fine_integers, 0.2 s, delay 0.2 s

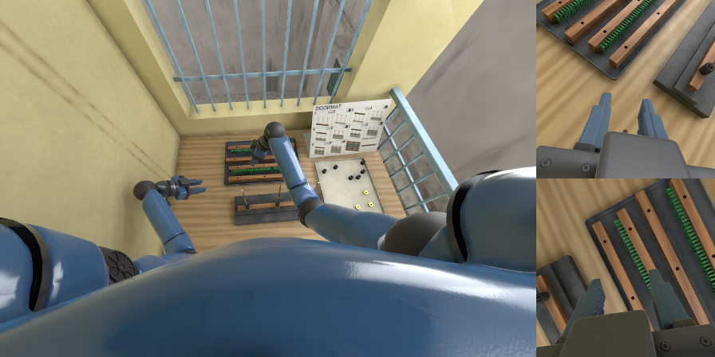R 560 16 204, 13 40 -91, 95 -31 0, 55. L 456 271 160, 33 -63 -71, -88 -47 0, 35. Base. Camera 92 -6 918, 44 -4 -90, -10 -100 0
56032,1620,20351,-23017,-16659,-5124,5518,45613,27051,15979,22122,-13382,9233,3460,0,0,0

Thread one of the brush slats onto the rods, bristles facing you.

58400,-4476,13068,-22052,-19276,-3232,5518,45614,27063,15966,22118,-13380,9231,3459,-2,1,1
